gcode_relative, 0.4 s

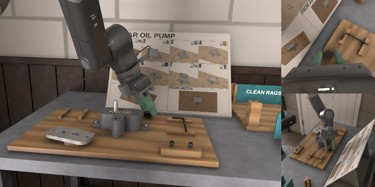R 661 -18 44, 38 -33 -87, -65 -76 0, 41. Camera 33 -207 272, 91 31 -27, 33 -94 3

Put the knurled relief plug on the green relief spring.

G91 G1 X0.0 Y-0.3 Z-4.7 A0.0 B0.0 C0.0 S0.8
